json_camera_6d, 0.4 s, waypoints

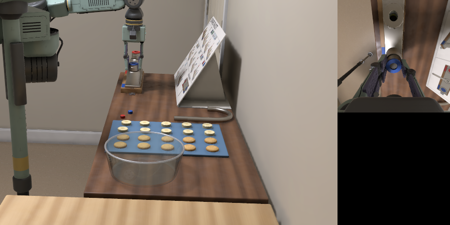R -133 -181 1881, -4 94 34, 100 3 2, 34. Base. Camera 558, 5 -94 -33
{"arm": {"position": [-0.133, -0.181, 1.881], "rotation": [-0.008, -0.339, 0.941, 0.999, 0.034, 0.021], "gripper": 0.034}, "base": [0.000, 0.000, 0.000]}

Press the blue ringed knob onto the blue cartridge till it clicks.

{"arm": {"position": [-0.133, -0.183, 1.880], "rotation": [-0.013, -0.329, 0.944, 0.999, 0.036, 0.026], "gripper": 0.048}, "base": [0.000, 0.000, 0.000]}
